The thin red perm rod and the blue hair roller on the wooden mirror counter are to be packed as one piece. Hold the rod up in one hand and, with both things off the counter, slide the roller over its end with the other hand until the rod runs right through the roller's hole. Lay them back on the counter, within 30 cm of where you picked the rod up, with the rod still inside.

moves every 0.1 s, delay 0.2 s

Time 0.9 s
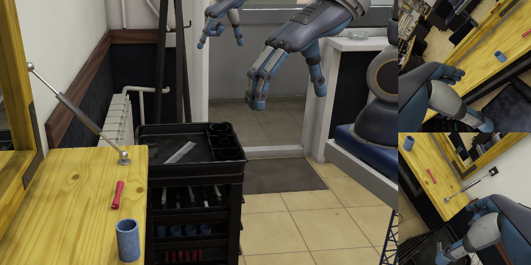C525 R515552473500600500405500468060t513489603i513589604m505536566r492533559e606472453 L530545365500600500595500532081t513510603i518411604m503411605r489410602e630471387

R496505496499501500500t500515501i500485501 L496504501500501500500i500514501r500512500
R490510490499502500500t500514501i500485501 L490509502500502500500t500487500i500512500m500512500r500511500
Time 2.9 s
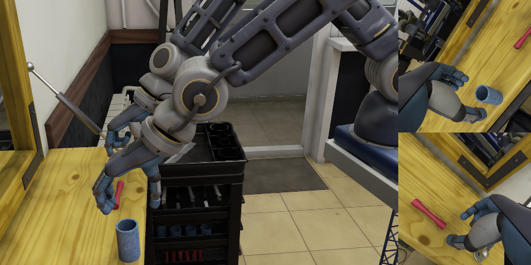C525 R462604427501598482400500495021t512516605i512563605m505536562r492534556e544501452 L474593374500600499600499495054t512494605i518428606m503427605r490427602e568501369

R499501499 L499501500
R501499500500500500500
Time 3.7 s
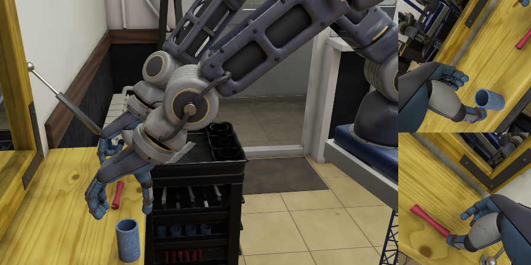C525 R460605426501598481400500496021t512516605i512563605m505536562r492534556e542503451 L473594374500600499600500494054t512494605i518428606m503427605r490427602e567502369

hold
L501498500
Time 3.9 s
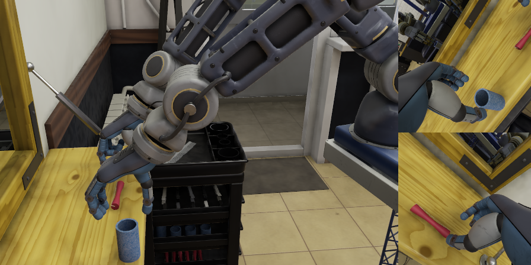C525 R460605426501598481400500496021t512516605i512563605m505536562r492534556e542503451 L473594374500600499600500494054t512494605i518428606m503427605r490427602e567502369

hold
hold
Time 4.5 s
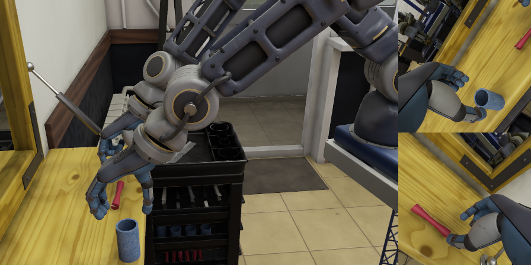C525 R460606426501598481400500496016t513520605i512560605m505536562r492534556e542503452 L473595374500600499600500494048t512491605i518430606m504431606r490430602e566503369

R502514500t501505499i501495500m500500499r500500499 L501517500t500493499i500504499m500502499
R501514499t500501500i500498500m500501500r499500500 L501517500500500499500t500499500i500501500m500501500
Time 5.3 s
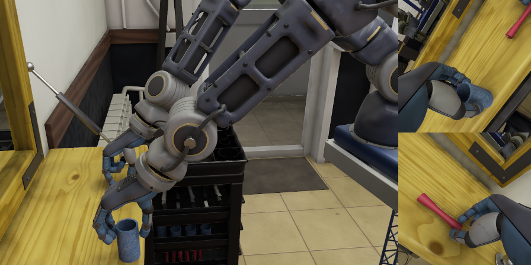C525 R460615425501598481400500496006t513527604i513554605m505536563r492534556e537510458 L473607374500600499600499494033t513484605i518438605m504438605r490437602e562508369

Rt500501500i499500500 Lt500501500i500503500m499500500r500505500
Rt500506498i500496498m500500499r500500499 Lt500496499m500500499r500505500
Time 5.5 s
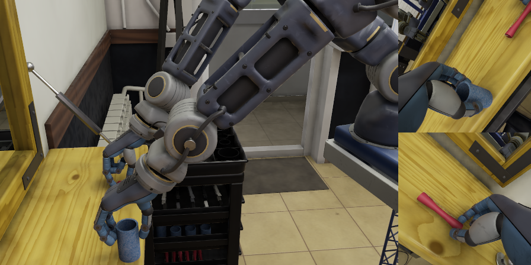C525 R460615425501598481400500496005t513527605i513553605m505536563r492534556e537510458 L473607374500600499600500494031t513483605i518440606m504440605r490440602e562508369

Rt500510497i501492497m500500497r500500497 Lt501490498i500504499m500501499
Ri501491498 Lm500502499
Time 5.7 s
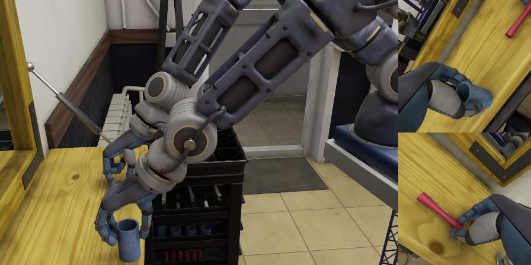C525 R460615425501598481400500496004t513528605i513553605m505537563r492534556e537510458 L473607374500600499600500494031t512484605i518440606m503439605r490443602e562508369

Ri501491498m500500497 L501498500t501492499m500503500r500501500
Rm500500497r500500498 L501495500r500501500
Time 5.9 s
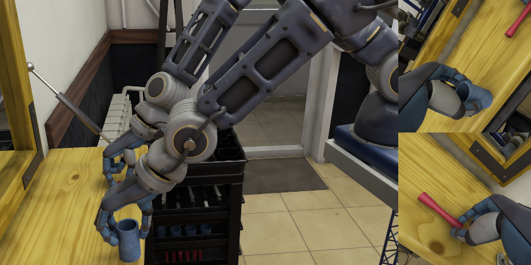C525 R460616425501598481400500496003t513529604i513553605m505537560r492534554e537510458 L473607374501600499600499494030t513482604i518440606m503439605r490445602e562508369

R501498500r500500498 L501489500t500494499
R501497500m500500497r500500498 L500479500
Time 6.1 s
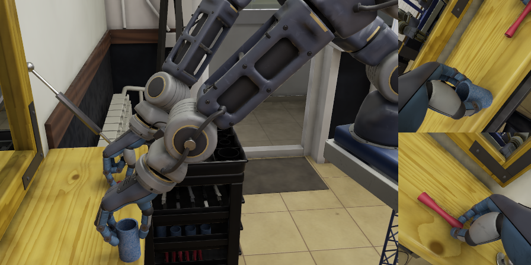C525 R460616425501598481400500496003t513529604i513552605m505537559r492534553e537510458 L473606374501600499600499494030t513482604i518440606m503440605r490445602e562508369

R501495500 L500472501502500501500
R501494500t501509497m500500497r500500498 L498476502509499501500
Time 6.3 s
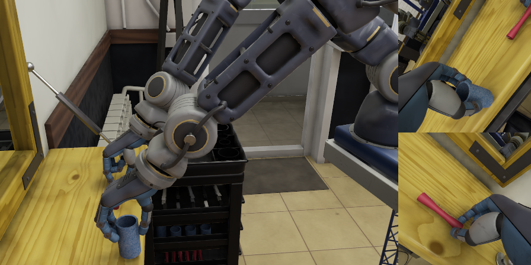C525 R460615425501598481400500496003t513529604i513552605m505537557r492534551e537510458 L473602374501600499600499494030t513482604i518440606m503440605r490446602e563506369

R501493500 L496484502515498500500
R501492500 L495491502517497500500t501492499i500505499
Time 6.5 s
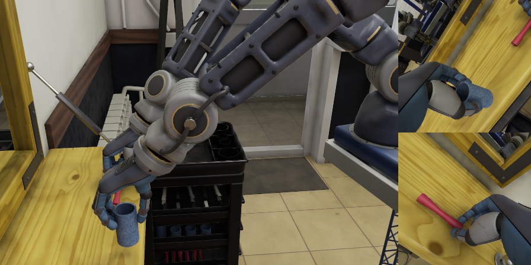C525 R460614425501598481400500496003t513529604i513552605m505537556r492534551e538509457 L473597375500600505600500495030t513482604i518440606m503440605r490446602e566505365

R501490500m500501498r500501498 L494495504518497501500
R501489500 L494496504519498501500t501491499i500506499m500504499r500501500
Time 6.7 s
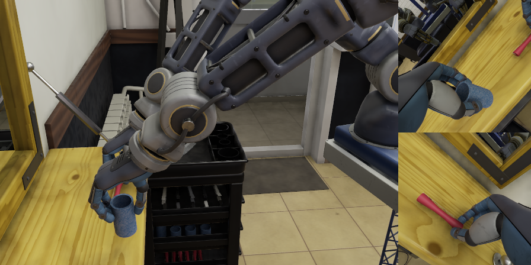C525 R460613425501598481400500496003t513529604i513552605m505537555r492534550e538509457 L471595375500599515600501496030t513482604i518440605m503440605r490446602e566506361

R501488500 L494496503519498501500
R500487500 L495497503519497500500t500491498
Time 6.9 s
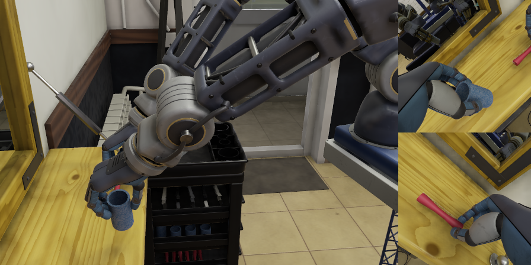C525 R460610425501598481400500496003t513529604i513552605m505538553r492535548e540506455 L470594377499595532600502499029t513482605i518440605m503440605r490446602e567512350

R499486500500499500500r500501499 L495498503519497500500t500490498
R497484500500498500500 L494498503519497501500i499507499
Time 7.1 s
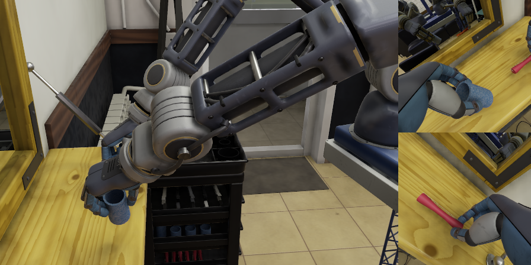C525 R460608425501598481400500496004t513529604i513552605m505538553r492535548e540505454 L468594378498591542600502501029t513482605i518440606m503440605r490446602e567514346

R496483500500498500500 L495497504519497501500
R495484499500498500500 L495497504519497501500
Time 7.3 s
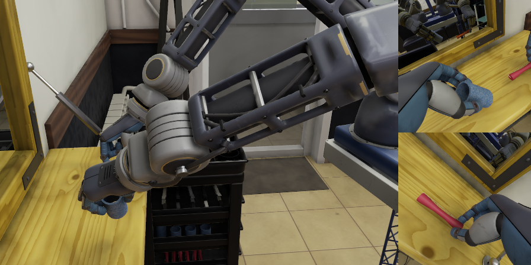C525 R459604425501598481400500494004t513529604i513552605m505538553r492536547e542503450 L467593379497582558600502504029t513482605i518440606m503440605r490447602e567523337

R494484499500498500500 L494498504518497500500
R494484499500497500500 L494498504518497500500
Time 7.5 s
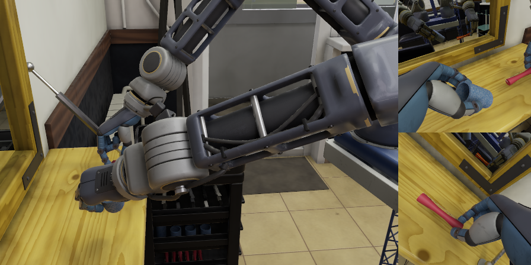C525 R458601425501598481400500493004t513529604i513552605m505538553r492536547e543502447 L465592380495572569600501506029t513482605i518440606m503440605r490447602e568530332

R493485500500497500500 L495498505519497501500
R493486500500497500500 L495498504519497501500
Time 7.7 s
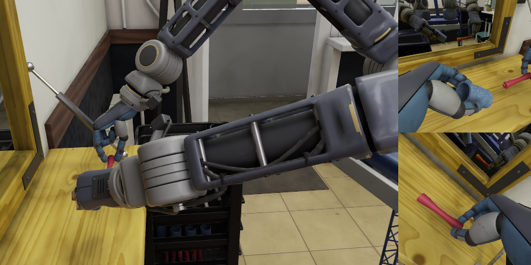C525 R456598424502598481400500491004t513529604i513552605m505538553r492536547e544501445 L464591382493562578600500509029t513482605i518440606m503440605r490447602e567536329

R494487499500497501500e500501491 L495499504519498501500
R495488500500498501500e500501492 L495499505519497500500
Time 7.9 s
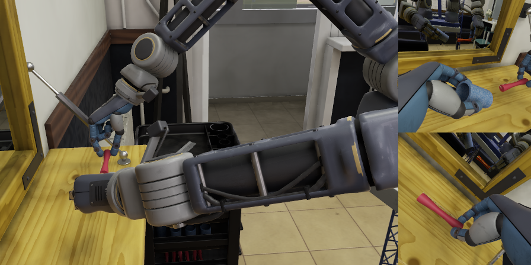C525 R454595424502598481401500488004t513529604i513552605m505538553r492536547e544501444 L462591383491550586599499511029t513482605i518440606m503440605r490447602e568544326

R495489499500498500500e500501495 L494498505518497500500
R496490500500498500500 L494498506518497501500
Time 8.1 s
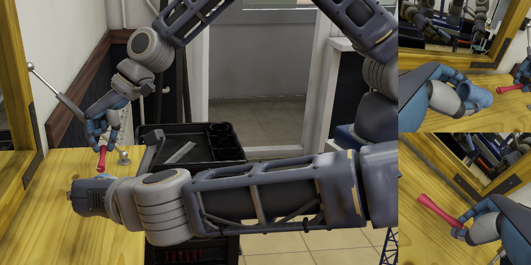C525 R453592424502598481401500487004t513529604i513552605m505538553r492536547e545501442 L461590384489537592599497513029t513482605i518440606m503440605r490447602e568552324

R497492500 L495499505518497501500
R497493499500499500500 L496499505517498500500
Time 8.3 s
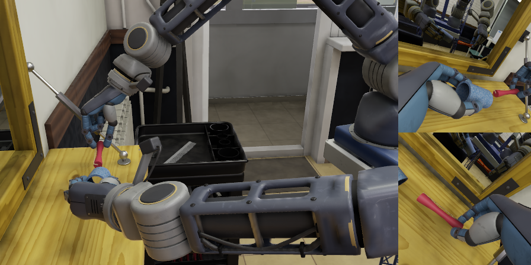C525 R452591424503598481401500485004t513529604i513552605m505538553r492536547e545501442 L459590385488528595599496514029t513482605i518440606m503440605r490447602e567556324

R498494500500499500500 L496498504514498500500
R499496501500499500500 L498499504510498501500
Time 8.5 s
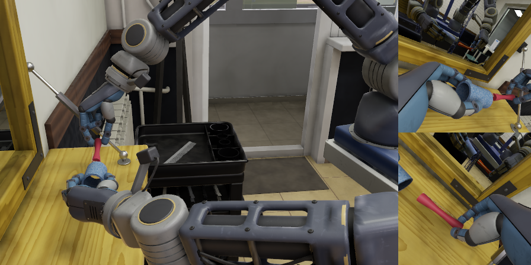C525 R451589424503598481401500484004t513529604i513552605m505538553r492536547e545501441 L458589386485512598599494515029t513482605i518440606m503440605r490447602e567567324

R499497501 L499499503506499501500
R500498500 L500499502503500500500
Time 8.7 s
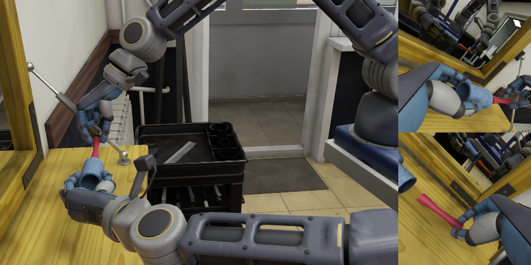C525 R451588424503598482401500484004t513529604i513552605m505538553r492536547e545501441 L457589387484504599598493517029t513482605i518440606m503440605r490447602e567572325

L501498501501500500500
hold
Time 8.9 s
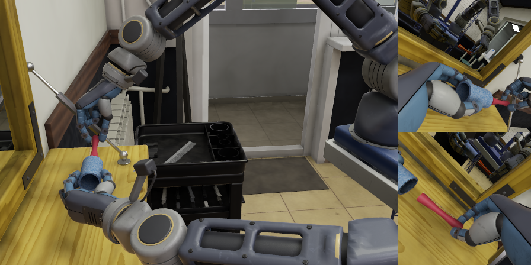C525 R450588424503598482401500483004t513529604i513552605m505538553r492536547e544501441 L457589387484501599598493516029t513482605i518440606m503440605r490447602e567573325

hold
L501500504501500500500
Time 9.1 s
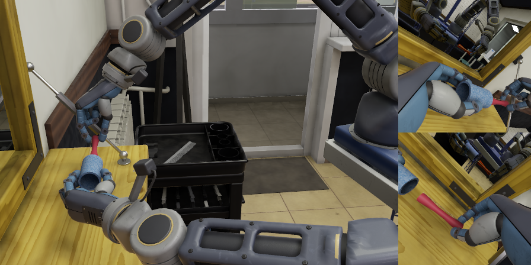C525 R450588424503598482401500483004t513529604i513552605m505538553r492536547e544501441 L457589387483501599598493517029t513482605i518440606m503440605r490447602e567573325

L500501508502499500500
L499502515502499501500
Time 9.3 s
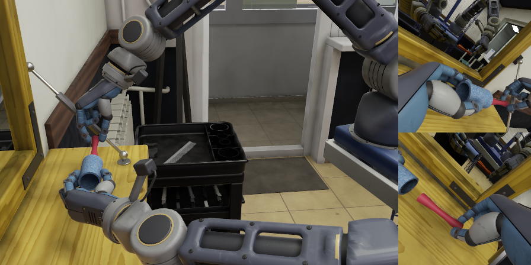C525 R450588424503598482401500483004t513529604i513552605m505538553r492536547e544501441 L457589387483500599598493517029t513482605i518440606m503440605r490447602e567574325

L498502521502499501500
L497500525
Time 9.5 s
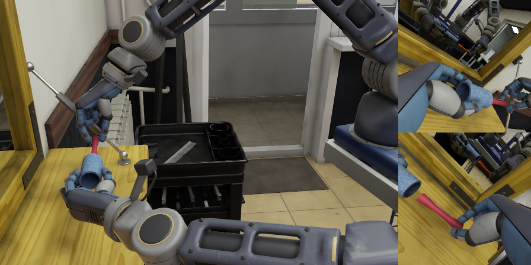C525 R450588424503598482401500483004t513529604i513552605m505538553r492536547e544501441 L456589390483499598598493517029t513482605i518440606m503440605r490447602e567576326

L496499527
L496498526
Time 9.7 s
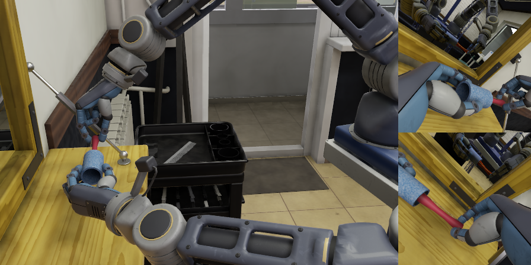C525 R450588424503598482401500483004t513529604i513552605m505538553r492536547e544501441 L455590396482497598598493518029t513482605i518440606m503440605r490447602e565578328

L496499524
L497499521
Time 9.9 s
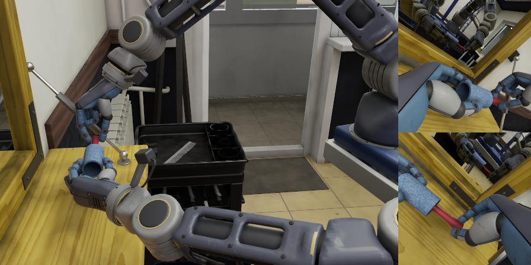C525 R450588424503598482401500483004t513529604i513552605m505538553r492536547e544501441 L454590402482497598598493518029t513482605i518440606m503440605r490447602e563579331

L498499517
L499499511
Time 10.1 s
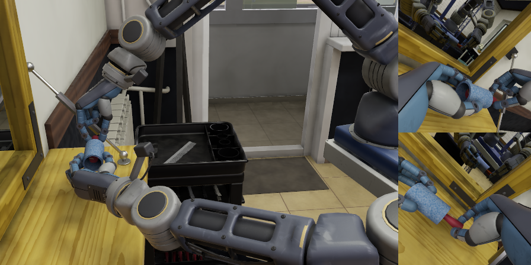C525 R450588424503598482401500483004t513529604i513552605m505538553r492536547e544501441 L453590407482497598598493518029t513482605i518440606m503440605r490447602e561580334

L500499507
L500499504
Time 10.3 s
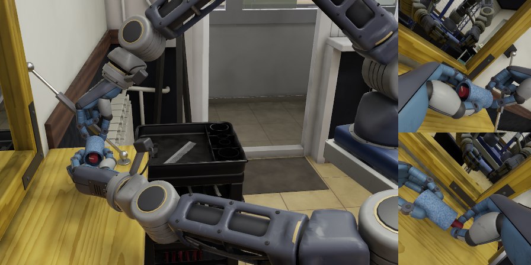C525 R450588424503598481401500483004t513529604i513552605m505538553r492536547e544501441 L453590409482497598598493518029t513482605i518440606m503440605r490447602e560580335

hold
hold
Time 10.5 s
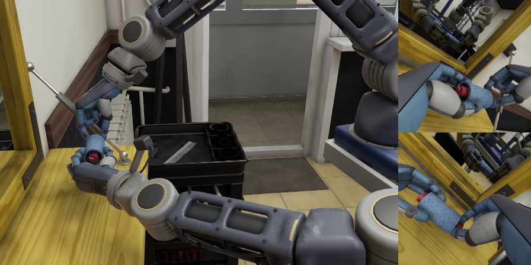C525 R450588424503598481401500483004t513529604i513552605m505538553r492536547e544501441 L453590410482497598598493518029t513482605i518440606m503440605r490447602e560580336

hold
Lt500495499i500504499m500502499
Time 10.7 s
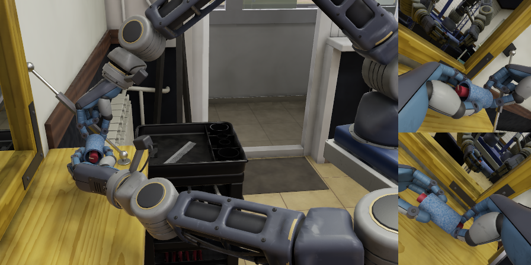C525 R450588424503598482401500484004t513529604i513552605m505538553r492536547e544501441 L453590410482497598598493518029t513482605i518440606m503440605r490447602e560580336

Lt499500500i500501500m500501500
Lt500502500i500498500m500498500r500498500
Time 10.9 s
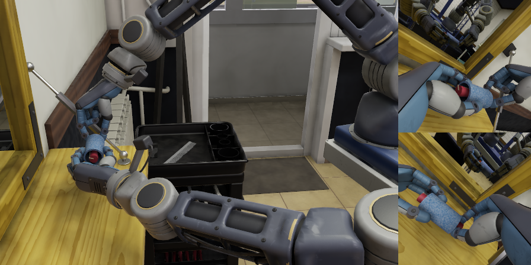C525 R450588424503598481401500484004t513529604i513552605m505538553r492536547e544501441 L453590410482497598598493518029t513482605i518440606m503440605r490447602e560580336

Lt500504500i500495500m500495500r500495500
Lt501509500i500488500m500489500r500488500
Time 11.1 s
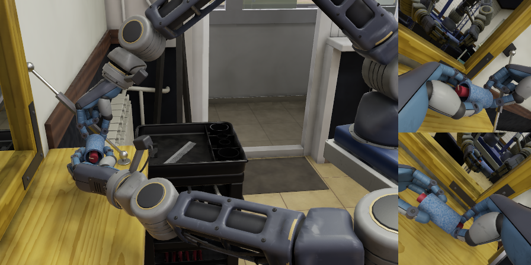C525 R450588424503598481401500483004t513529604i513552605m505538553r492536547e544501441 L453590410482497598598493518031t512484605i518440606m503440605r490446602e560580336

Lt500511500i500488500m500489500r500484500
Lt500508500r500486500
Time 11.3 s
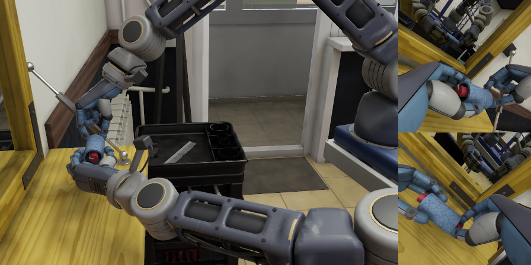C525 R450588424503598481401500483004t513529604i513552605m505538553r492536547e544501441 L453590410482497598598493518039t512487605i518435606m503435605r490441602e560580336

Li500497500m501497500
Lt500501500
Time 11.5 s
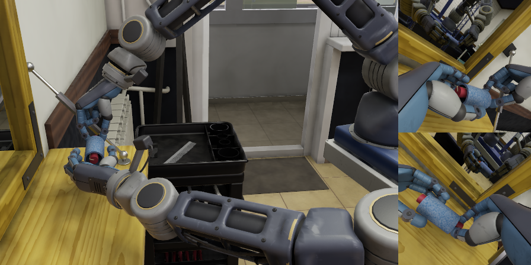C525 R450588424503598481401500483004t513529604i513552605m505538553r492536547e544501441 L453590410482497598598493518053t512493605i518427606m503428605r490431602e560580336

hold
L502499497t500512500i500488500m500487500r500487500
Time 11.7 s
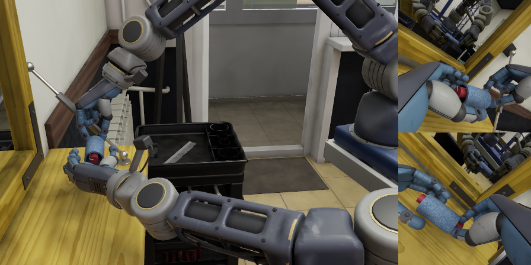C525 R450588424503598481401500483004t513529604i513552605m505538553r492536547e544501441 L453590410482497598598493518055t512495605i518427606m503428605r490428602e560580336

L503500491t500516499i500486499m500483500r500486500
R501499502 L505500482i500488498
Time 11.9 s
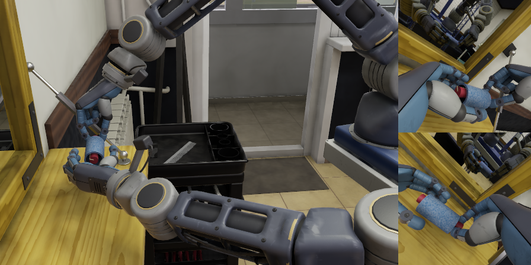C525 R450588424503598481401500483004t513529604i513552605m505538553r492536547e544501441 L453590410482497598598493518061t512497605i518423607m504425606r490424603e560580335

R500500505 L507500472r500493499
R498507504 L508501465
